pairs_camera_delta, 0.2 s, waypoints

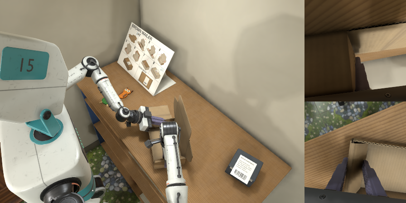R 65 278 1006, 0 66 75, -14 -74 66, 36. L 84 116 1159, 88 20 43, -15 -74 66, 2. Base. Camera 979, 0 -66 -75

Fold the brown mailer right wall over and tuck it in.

R: position x=+0 y=+6 z=+7 rotation rx=-0.1 ry=+0.0 rz=+0.1 grip=-1 | L: position x=+0 y=+0 z=+0 rotation rx=-0.1 ry=-0.1 rz=+0.0 grip=-2 | base forward=+0 left=+0 turn_left=+0.0
